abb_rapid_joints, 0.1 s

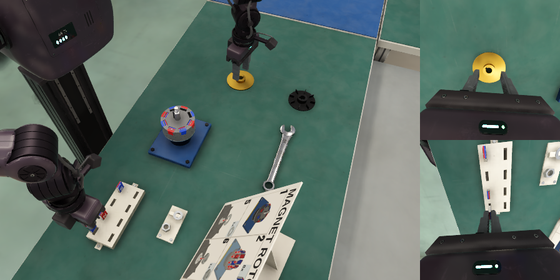R joints 117 62 -128 118 -72 4 -142, 410 -287 72, 0 0 -100, 97 26 0, 4. L joints 116 73 -130 114 -72 0 132, 398 351 46, 0 0 -100, 4 -100 0, 48. Torso joints 731. Base. Camera 812 -339 812, -35 45 -82, 80 61 -1
T_ROB_R: MoveAbsJ [117.4,61.8,-128.2,118.0,-72.0,4.4,-142.4], vmax, fine, tool0;
T_ROB_R: g_MoveTo 4.4;
T_ROB_L: MoveAbsJ [115.7,72.6,-130.3,114.5,-72.5,0.2,131.6], vmax, fine, tool0;
T_ROB_L: g_MoveTo 48.1;
Set_torso [731.3];
Set_base [0.0,0.0,0.0];

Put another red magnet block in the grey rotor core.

T_ROB_R: MoveAbsJ [121.3,61.1,-124.9,119.8,-76.8,8.8,-141.0], vmax, fine, tool0;
T_ROB_R: g_MoveTo 0.4;
T_ROB_L: MoveAbsJ [115.6,72.6,-130.3,114.4,-72.4,0.2,131.6], vmax, fine, tool0;
Set_base [0.0,-0.1,0.0];
